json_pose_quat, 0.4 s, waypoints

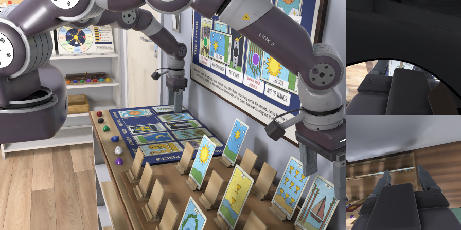R 584 -449 149, 25 0 -97, -1 -100 0, 76. L 584 367 32, -1 -1 -100, -2 -100 1, 70. Base. Camera 109 -901 481, 33 88 -34, 94 -34 2
{"right": {"position": [0.584, -0.449, 0.149], "rotation": [0.001, -0.992, 0.007, -0.127], "gripper": 0.076}, "left": {"position": [0.584, 0.367, 0.032], "rotation": [0.003, 1.000, -0.009, -0.006], "gripper": 0.070}, "base": [0.000, 0.000, 0.000]}

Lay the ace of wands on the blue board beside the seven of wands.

{"right": {"position": [0.586, -0.449, 0.136], "rotation": [0.000, -0.992, 0.007, -0.128]}, "left": {"position": [0.585, 0.367, 0.031], "rotation": [0.002, 1.000, -0.008, -0.004], "gripper": 0.069}}
